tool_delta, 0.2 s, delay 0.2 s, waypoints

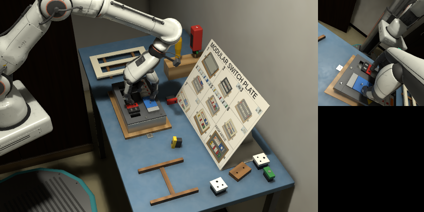R -74 1058 1209, 5 100 1, -95 5 -31, 39, tips 21 25 176, 21 109 178, 9 62 105, -14 57 94, -30 56 84. Base. Camera 1155, 0 67 74, 100 1 0

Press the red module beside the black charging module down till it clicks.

R501498489502499500483t500511500i500488500m500500501r500500500l501500500 B500500500
